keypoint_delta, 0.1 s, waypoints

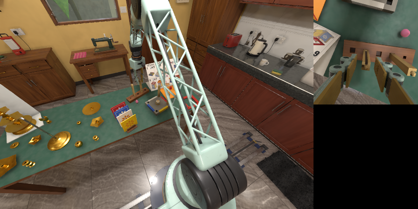R -172 651 900, 0 100 0, -73 0 -69, 44. Camera 1585, 0 75 66, 100 0 0

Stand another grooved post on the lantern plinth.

R501505499498500502498500502
